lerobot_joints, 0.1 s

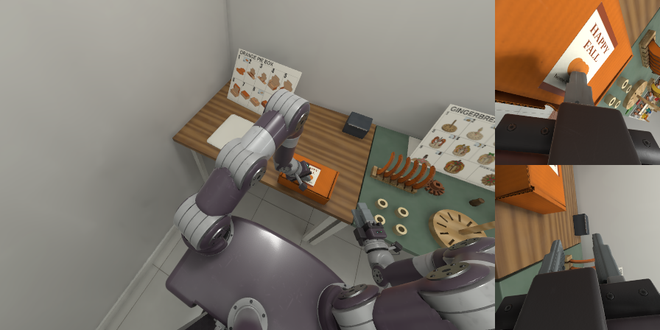R joints 37 31 76 82 -66 -84 -97, 422 -211 143, 86 49 -17, 16 6 99, 41. L joints -12 58 4 114 -42 -37 91, 490 4 87, 41 -50 -76, 43 -63 64, 0. Torso joints 814. Base. Camera 0 34 836, 46 27 -84, 50 -87 0
{"right_j1.pos": 37.3, "right_j2.pos": 31.3, "right_j3.pos": 75.8, "right_j4.pos": 82.2, "right_j5.pos": -65.6, "right_j6.pos": -84.2, "right_j7.pos": -97.2, "right_grip.pos": 43, "left_j1.pos": -12.0, "left_j2.pos": 58.2, "left_j3.pos": 3.9, "left_j4.pos": 113.7, "left_j5.pos": -42.0, "left_j6.pos": -37.0, "left_j7.pos": 90.9, "left_grip.pos": 0, "t1.pos": 814.2, "forward.pos": 0.0, "left.pos": 0.0, "turn_left.pos": 0.0}

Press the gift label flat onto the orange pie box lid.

{"right_j1.pos": 37.2, "right_j2.pos": 31.2, "right_j3.pos": 75.7, "right_j4.pos": 82.3, "right_j5.pos": -65.5, "right_j6.pos": -84.1, "right_j7.pos": -97.1, "right_grip.pos": 43, "left_j1.pos": -12.2, "left_j2.pos": 58.8, "left_j3.pos": 3.8, "left_j4.pos": 113.1, "left_j5.pos": -42.1, "left_j6.pos": -36.4, "left_j7.pos": 91.1, "left_grip.pos": 0, "t1.pos": 813.7, "forward.pos": -0.1, "left.pos": 0.1, "turn_left.pos": 0.0}
